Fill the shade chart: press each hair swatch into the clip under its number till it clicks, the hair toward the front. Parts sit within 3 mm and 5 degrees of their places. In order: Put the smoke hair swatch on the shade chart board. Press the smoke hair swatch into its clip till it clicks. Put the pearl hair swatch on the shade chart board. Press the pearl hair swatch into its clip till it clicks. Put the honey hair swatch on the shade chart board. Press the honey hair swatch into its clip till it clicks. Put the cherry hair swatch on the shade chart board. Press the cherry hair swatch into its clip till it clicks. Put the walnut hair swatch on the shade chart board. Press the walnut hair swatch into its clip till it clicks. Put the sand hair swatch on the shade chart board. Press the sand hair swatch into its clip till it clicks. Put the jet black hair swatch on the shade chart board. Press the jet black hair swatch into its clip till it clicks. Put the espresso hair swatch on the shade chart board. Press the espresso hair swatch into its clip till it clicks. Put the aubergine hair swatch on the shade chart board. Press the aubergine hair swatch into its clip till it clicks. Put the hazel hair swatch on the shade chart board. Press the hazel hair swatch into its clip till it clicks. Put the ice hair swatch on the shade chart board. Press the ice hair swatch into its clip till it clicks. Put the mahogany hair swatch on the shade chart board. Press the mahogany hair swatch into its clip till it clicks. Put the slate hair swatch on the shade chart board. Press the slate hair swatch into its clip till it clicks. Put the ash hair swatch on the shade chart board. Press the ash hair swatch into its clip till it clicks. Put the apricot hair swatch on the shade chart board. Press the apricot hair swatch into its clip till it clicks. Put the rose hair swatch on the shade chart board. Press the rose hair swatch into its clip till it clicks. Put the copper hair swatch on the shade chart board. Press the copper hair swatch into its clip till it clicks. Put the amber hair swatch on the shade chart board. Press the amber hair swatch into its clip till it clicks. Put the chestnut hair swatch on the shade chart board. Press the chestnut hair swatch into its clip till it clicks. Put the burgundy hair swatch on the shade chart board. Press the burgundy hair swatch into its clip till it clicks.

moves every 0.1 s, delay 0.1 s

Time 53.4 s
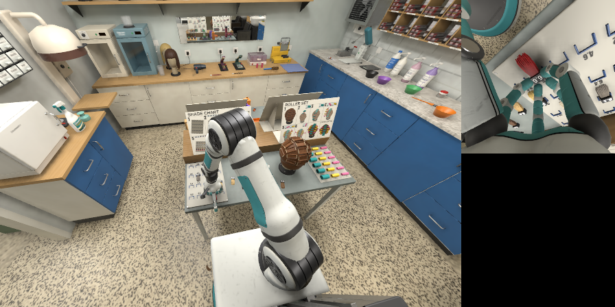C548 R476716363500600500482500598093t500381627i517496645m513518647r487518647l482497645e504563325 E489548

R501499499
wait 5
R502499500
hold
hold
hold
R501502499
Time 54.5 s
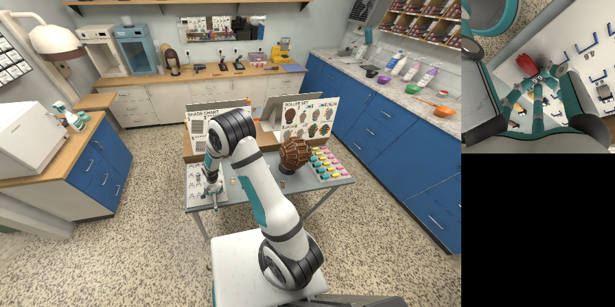C548 R477717363500600500482500598093t500381627i517496645m513518647r487518647l482497645e504563325 E489548

R501504500
R501504500500501500500
R501503500
hold
hold
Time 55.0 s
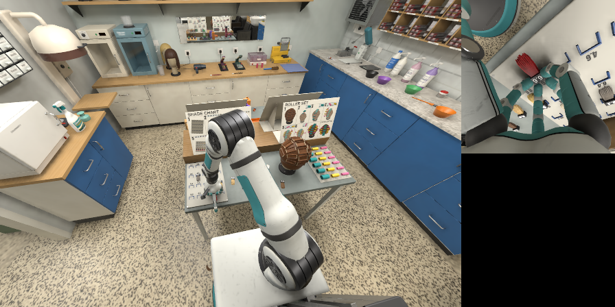C548 R476719364500600500483500598093t500381627i517496645m513518647r487518647l482497645e503565326 E489548

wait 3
Ri506498500l494498500
hold
Ri506498500l494498500
Ri506498499l494498499
Ri505497501l495497501
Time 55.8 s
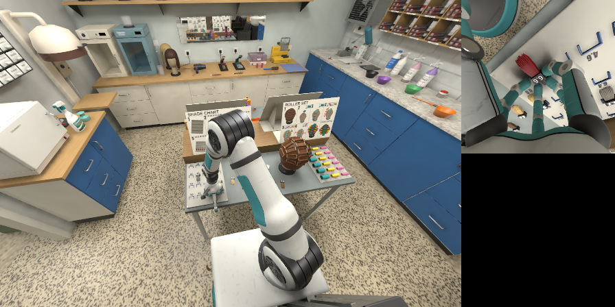C548 R477719364500600500483500598093t500381627i523494645m513518647r487518647l477495644e503565326 E489548

Ri503498502l498498502
Ri500498502
hold
Rl501499501
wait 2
R504489496500499500500
R508481492
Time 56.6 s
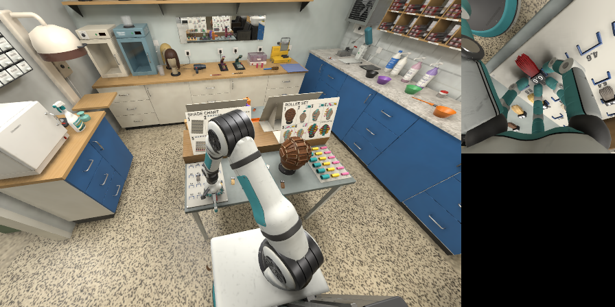C548 R477719364500600500483500598093t500381627i525492646m513518647r487518647l474492647e503565326 E489548

R510487489500499500500
R510500490
R505507496
R501509502
R500509502m501501500
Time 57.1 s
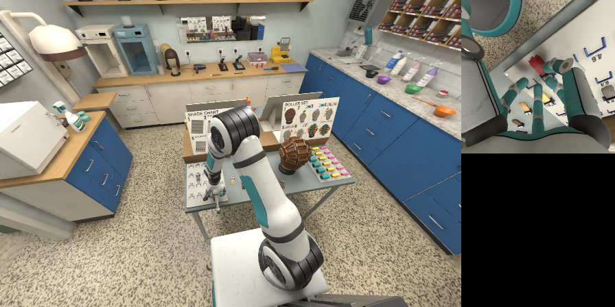C548 R480715360500600500481500598092t500381627i525492646m513517646r487518647l475492647e505561324 E489548

R502510499m503505502
R502509498m504510505
R503507497m503511505
Rm503512505
Rm502513505
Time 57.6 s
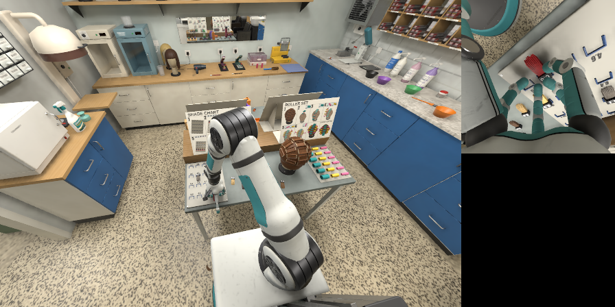C548 R479717362499600501481499598089t500381627i525492646m511513642r487518647l475492647e504562326 E489548

R503505497m500512505
R504498496m498510504
R505490495m496508503
R508481501m496504502
R511475509501500500500m501498502
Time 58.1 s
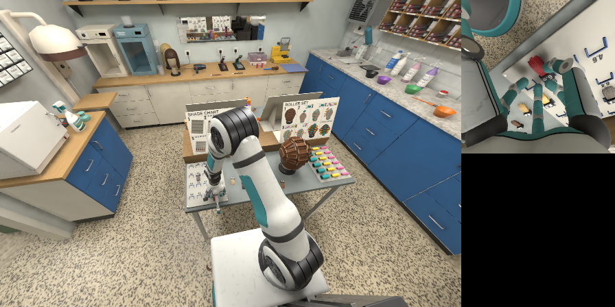C548 R480716360500600500481500598094t500381627i525492646m509522644r487518647l475492647e506561324 E489548

R520476521502501500500m505496502
R528481531502501500500
R533487537503501500500
R534492539504502500500m501499500
R535496539505502500500
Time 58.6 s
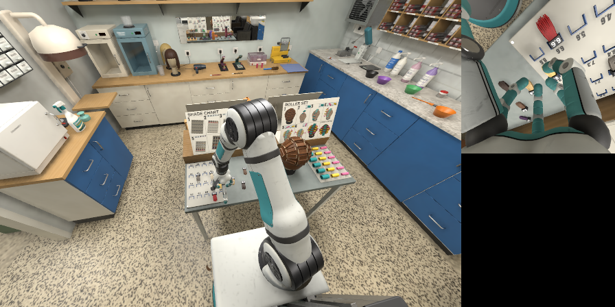C548 R491705373500600503482497598093t500381627i525492646m513519646r487518647l475492647e516555324 E489548

R535499539505502501500
R535502539505502501500
R535504539504502500500
R535507539504502500500
R534509538504502500500
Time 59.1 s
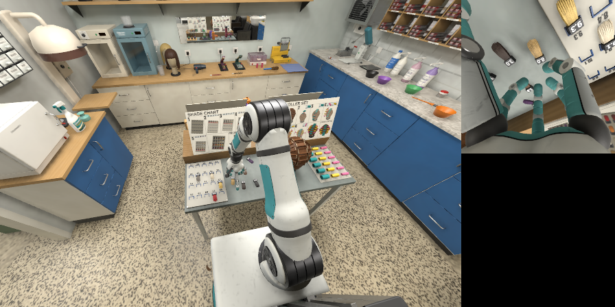C548 R510705395498599511486489598093t500381627i525492646m513518646r487518647l475492647e526559332 E489548

R532512535504502500500
R529514531504501500500
R521514522
R513512513
R506508505501501500500
